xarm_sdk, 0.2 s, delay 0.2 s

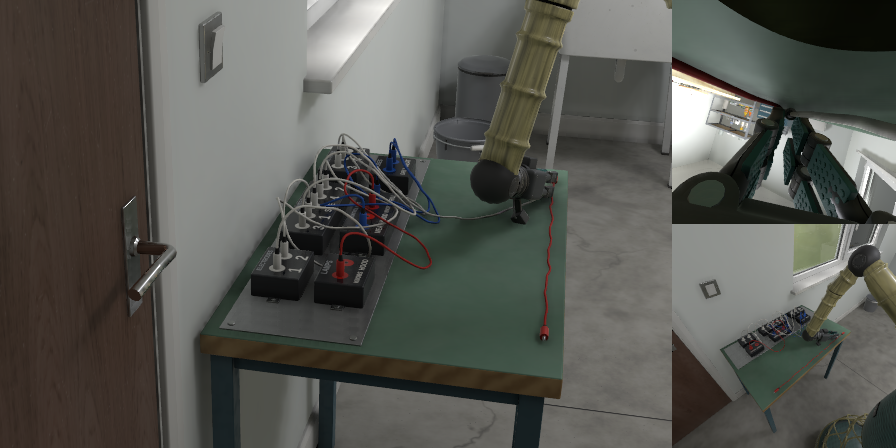R 533 -421 32, -51 -80 -31, 84 -54 0, 11. Camera 845 1581 802, 5 -91 -40, -100 -6 2
arm.set_servo_cartesian([533.1, -420.9, 32.0, 179.3, 71.9, 56.5])
arm.set_gripper_position(87)

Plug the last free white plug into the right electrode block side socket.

arm.set_servo_cartesian([534.3, -421.3, 43.1, 178.1, 71.4, 55.5])
arm.set_gripper_position(0)
